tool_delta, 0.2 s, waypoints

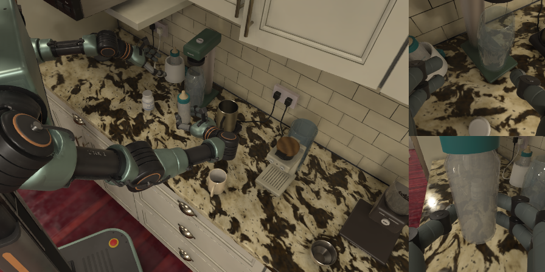R -23 825 817, -57 24 79, 81 0 59, 37, tips 0 -27 145, 12 27 147, -12 26 146. L -134 797 1058, 70 61 36, 36 13 -92, 76, tips 0 47 146, 12 -46 146, -12 -46 147. Camera 1830, 4 75 66, 100 -5 0

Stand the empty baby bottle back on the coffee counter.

R500500500499500500485t500517495i500485496m500487497 L505553478492498511501t500501500i500500500m500500500
